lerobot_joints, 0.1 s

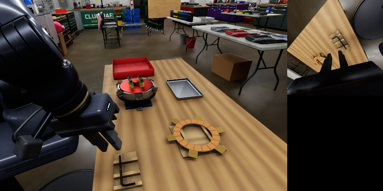R joints 73 14 109 25 54 38, 238 -310 967, 36 1 -93, -76 58 -29, 24. Torso joints 467. Base. Camera 199 -563 1228, 38 77 -51, 89 -46 -4
{"j1.pos": 72.6, "j2.pos": 14.1, "j3.pos": 108.6, "j4.pos": 25.5, "j5.pos": 54.0, "j6.pos": 38.0, "grip.pos": 21, "t1.pos": 466.7, "forward.pos": 0.0, "left.pos": 0.0, "turn_left.pos": 0.0}

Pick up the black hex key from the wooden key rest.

{"j1.pos": 74.4, "j2.pos": 13.4, "j3.pos": 112.5, "j4.pos": 30.0, "j5.pos": 50.7, "j6.pos": 57.2, "grip.pos": 21, "t1.pos": 466.7, "forward.pos": -0.1, "left.pos": 0.0, "turn_left.pos": 0.0}
